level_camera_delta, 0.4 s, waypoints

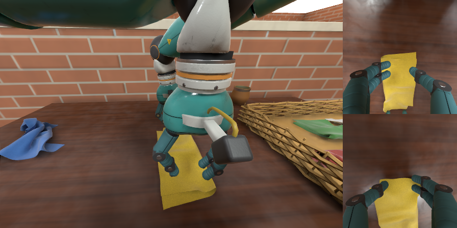R 14 230 361, 15 99 2, 98 -15 9, 49, tips 0 -33 146, 12 33 147, -12 33 147. L 33 182 133, -1 100 0, -100 -1 -9, 39, tips 0 29 145, 12 -27 147, -12 -27 147. Base. Head 0 29. Camera 260, 0 48 88, 100 0 0

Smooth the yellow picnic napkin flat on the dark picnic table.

R500502499500500499501t500500500i500500500m500500500 L500500500500500500501t500500500i500500500m500500500 B500500500
